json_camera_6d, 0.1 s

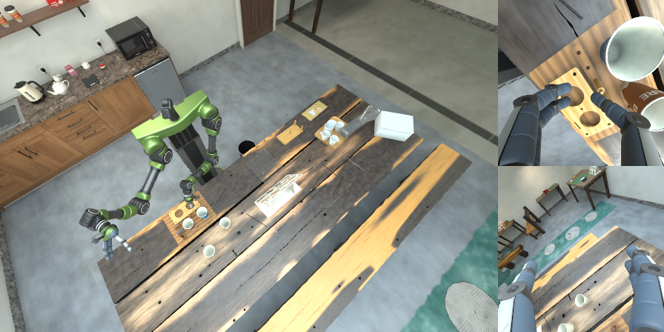R -661 443 1059, 40 91 8, -88 36 29, 126, tips 0 -75 146, 12 74 147, -12 74 147. L -470 312 1769, 6 46 89, 2 89 -46, 28, tips 0 23 145, 12 -22 146, -12 -22 146. Base. Camera 1850, -6 -46 -89
{"right": {"position": [-0.661, 0.443, 1.059], "rotation": [-0.237, 0.186, -0.953, -0.884, 0.364, 0.291], "gripper": 0.126, "thumb": [0.000, -0.075, 0.146], "index": [0.012, 0.074, 0.147], "middle": [-0.012, 0.074, 0.147]}, "left": {"position": [-0.470, 0.312, 1.769], "rotation": [0.998, -0.047, -0.046, 0.021, 0.887, -0.460], "gripper": 0.028, "thumb": [0.000, 0.023, 0.145], "index": [0.012, -0.022, 0.146], "middle": [-0.012, -0.022, 0.146]}, "base": [0.000, 0.000, 0.000]}

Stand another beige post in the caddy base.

{"right": {"position": [-0.661, 0.444, 1.059], "rotation": [-0.238, 0.187, -0.953, -0.884, 0.364, 0.292], "gripper": 0.126, "thumb": [0.000, -0.075, 0.146], "index": [0.012, 0.074, 0.147], "middle": [-0.012, 0.074, 0.147]}, "left": {"position": [-0.472, 0.315, 1.767], "rotation": [0.998, -0.047, -0.047, 0.021, 0.887, -0.460], "gripper": 0.028, "thumb": [0.000, 0.024, 0.145], "index": [0.012, -0.023, 0.147], "middle": [-0.012, -0.022, 0.146]}, "base": [0.000, 0.000, 0.000]}
